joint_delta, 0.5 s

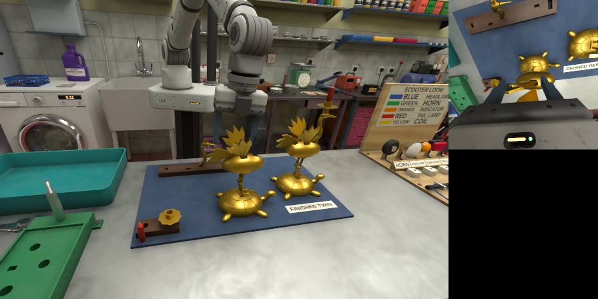R joints -30 52 68 -6 61 20, 652 322 199, 3 -8 -100, -22 97 -9, 73. Torso joints 587. Camera 1118 340 408, -89 -7 -45, -11 99 5

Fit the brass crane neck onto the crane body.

R498486496501519505505
